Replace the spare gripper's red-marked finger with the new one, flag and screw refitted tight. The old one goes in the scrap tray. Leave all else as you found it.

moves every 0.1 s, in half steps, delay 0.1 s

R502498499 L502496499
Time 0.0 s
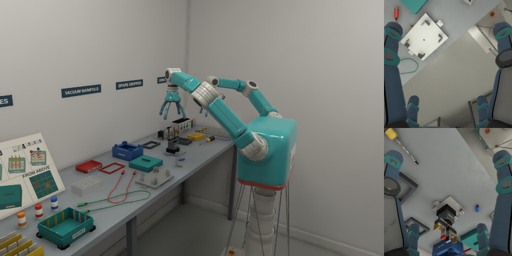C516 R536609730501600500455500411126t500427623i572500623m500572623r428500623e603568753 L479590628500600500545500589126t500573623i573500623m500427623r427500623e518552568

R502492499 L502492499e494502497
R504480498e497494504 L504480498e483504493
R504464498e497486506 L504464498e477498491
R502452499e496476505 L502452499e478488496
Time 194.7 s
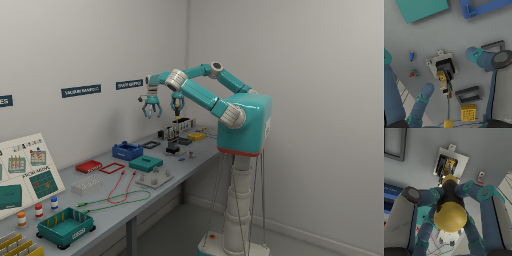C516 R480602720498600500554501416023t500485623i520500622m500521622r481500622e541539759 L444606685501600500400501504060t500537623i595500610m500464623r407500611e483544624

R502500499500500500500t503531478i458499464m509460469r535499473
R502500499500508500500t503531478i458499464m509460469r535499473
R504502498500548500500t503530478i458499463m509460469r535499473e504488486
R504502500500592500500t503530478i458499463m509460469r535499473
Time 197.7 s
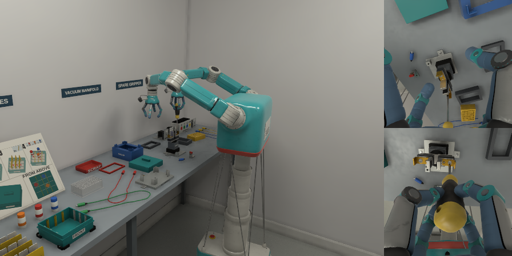C516 R480600719500600498594501533023t500485623i520500622m500521622r481500622e538546763 L444606685501600500400501504060t500537623i595500610m500464623r407500611e483544624

Rt503531477i458499463m509460469r535499472
R502498499t503531478i458499463m509460469r535499473
R502502499t503530478i458499463m509460469r535499473
R502506499t503531478i458499463m509460469r535499473
R502506499t503531477i458499463m509461469r535499472
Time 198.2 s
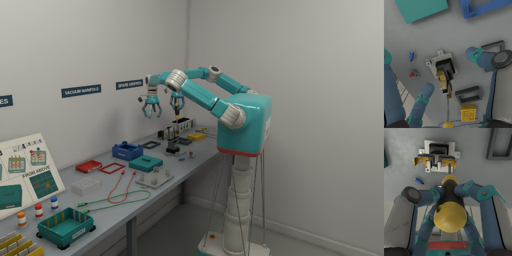C516 R480601719500600498594501533023t500485623i520500622m500521622r481500622e538546763 L444606685501600500400501504060t500537623i595500610m500464623r407500611e483544624

R502506499502508499500t503531477i458499463m509460469r535499472
R502504499502548499500t503530478i458499464m509460469r535499473
R501504502500594500500t503530478i458499464m509460469r535499473e509480491
R502504504500616500500t503530478i458499464m509461469r535499473
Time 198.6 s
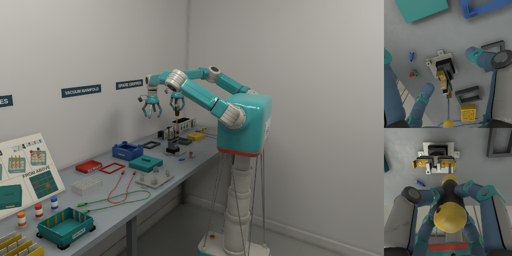C516 R480602719500600499598500519023t500485623i520500622m500521622r481500622e538546762 L444606685501600500400501504060t500537623i595500610m500464623r407500611e483544624

R502504504500620500500t503531477i458499463m509461469r535499472
R502502504500620500500t503531477i458499463m509461469r535499472
R504502503500622500500t503531477i458499463m509461469r535499472
R504502503500622500500t503531477i458499464m509461469r535499472
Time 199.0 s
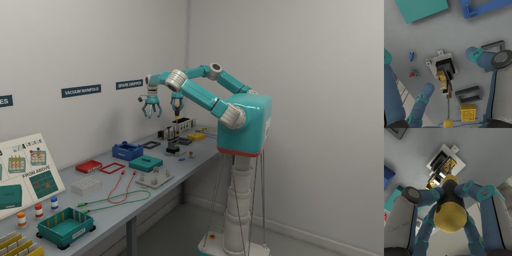C516 R479602720499600500578501438023t500485623i520500622m500521622r481500622e540541760 L444606685501600500400501504060t500537623i595500610m500464623r407500611e483544625

R504502503500616500500t503531477i459499464m509461469r535499472
R503502501500574500500t503531477i459499464m509461469r535499472
R503502501500530500500t503531477i459499464m509461469r535499472
Rt503531477i459499465m509461469r535499472
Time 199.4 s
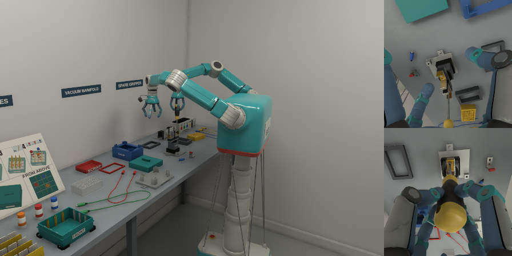C516 R480602720499600501517501401023t500485623i520500622m500521622r481500622e542537757 L444606685501600500400501504060t500537623i595500610m500464623r407500611e483544625

Rt503531477i459499465m509461469r535499472
R503502501499502498500t503531477i459499465m509461469r535499472 L503496501
R500498500499484498500t503531477i459499464m509461469r535499472 L513488500506504499500
R500496500500466500500t503531477i458499464m509460469r535499472 L527474499516508496500
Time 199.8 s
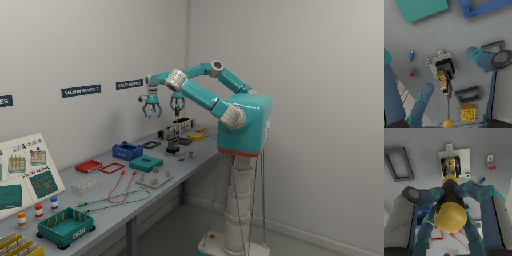C516 R480602720499600501515501401023t500485623i520500622m500521622r481500622e542537757 L444606685501600500400501504060t500537623i595500610m500464623r407500611e483544625

R502492499500474500500t503531477i458499463m509460469r535499472 L544456497529514491500e504474435
R504486498t503530478i458499462m509460469r535499472 L563442496543520487500e505476411
R504472498t503530478i458499463m509460469r535499472 L578430498549524486500
R502456499t503531477i458499463m509460469r535499472 L582428497554526487500
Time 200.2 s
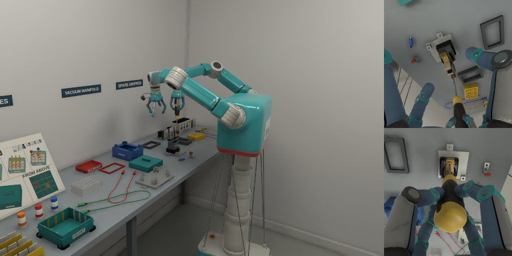C516 R480601721500600500532500405023t500485623i520500622m500521622r481500622e541537757 L453598686508598520401505515060t500537623i595500610m500464623r407500611e484539611

R501442497t503531477i458499463m509460469r535499472 L580434501556526491500
R501436493498496501500t503531477i458499463m509460469r535499472 L572446503553524493500
R505446497488474507500t503531477i458499463m509460469r535499472e517484516 L556470511536516495500
R510464506478452514500t503530478i458499463m509460469r535499472 L540494520519506497500
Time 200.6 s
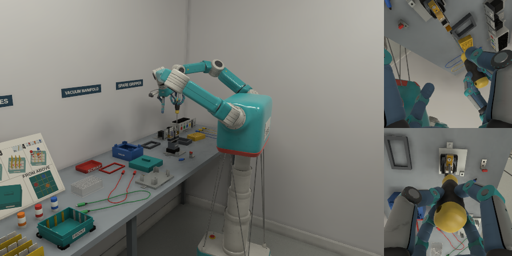C516 R480590720499600500533500405023t500485623i520500622m500521622r481500622e543535756 L470584687521582554406502535060t500537623i595500610m500464623r407500611e486541590

R514486509473436521500t503531477i458499463m509460469r535499472 L527518531
R514502504470430525500t503531477i458499463m509460469r535499472 L517532532
R512510498471430531500t503531477i458499463m509460469r535499472 L512538527
R512512496473430535500t503531477i458499463m509460469r535499472 L510534524
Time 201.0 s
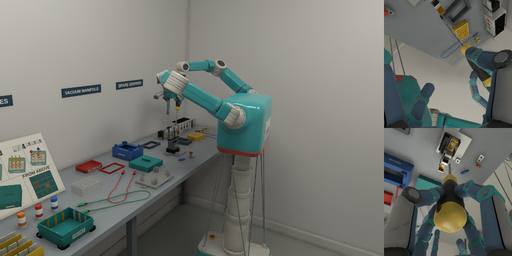C516 R482587720490597478570491429023t500485623i520500622m500521622r481500622e548536770 L476586692524577560407500537060t500537623i595500610m500464623r407500611e484543591

R514516497476432540500t503531478i458499463m509460469r535499472 L510522519500502500500
R514522497477434546500t503531477i458499463m509460469r535499472 L508512511
R512526493479436550500t503531477i458499463m509460469r535499472 L505506504r495500496
R514528488480438553500t503531477i458499463m509460469r535499472 L496500502r495500495
